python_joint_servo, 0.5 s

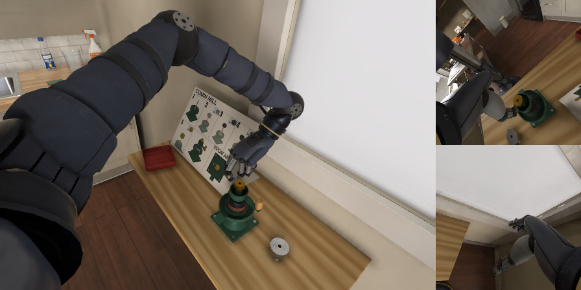R joints 112 12 -73 83 -107 102 -112, 547 17 549, 0 0 -100, 100 0 0, 96, tips 15 -12 123, 21 106 124, 4 106 125, -13 107 122, -28 104 102. L joints -65 130 33 78 129 -94 -162, 440 431 223, 0 0 -100, 99 15 0, 46, tips 15 -17 124, 24 -77 125, 6 -78 125, -10 -40 66, -22 -39 60. Torso joints 869. Camera 195 12 661, 30 75 -59, 94 -34 5
right.servo_j([1.955, 0.202, -1.270, 1.456, -1.860, 1.779, -1.958])
right.gripper.move(0.096)
right.move_thumb(0.015, -0.012, 0.123)
right.move_index(0.021, 0.106, 0.124)
right.move_middle(0.004, 0.106, 0.125)
right.move_ring(-0.013, 0.107, 0.122)
right.move_little(-0.028, 0.104, 0.102)
left.servo_j([-1.129, 2.271, 0.571, 1.356, 2.260, -1.649, -2.831])
left.gripper.move(0.046)
left.move_thumb(0.015, -0.017, 0.124)
left.move_index(0.024, -0.077, 0.125)
left.move_middle(0.006, -0.078, 0.125)
left.move_ring(-0.010, -0.040, 0.066)
left.move_little(-0.022, -0.039, 0.060)
torso.move(0.869)

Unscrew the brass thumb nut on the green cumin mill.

right.servo_j([1.954, 0.202, -1.270, 1.454, -1.860, 1.778, -1.959])
left.servo_j([-1.134, 2.276, 0.575, 1.364, 2.244, -1.641, -2.852])
left.move_middle(0.007, -0.077, 0.125)
left.move_little(-0.021, -0.039, 0.059)
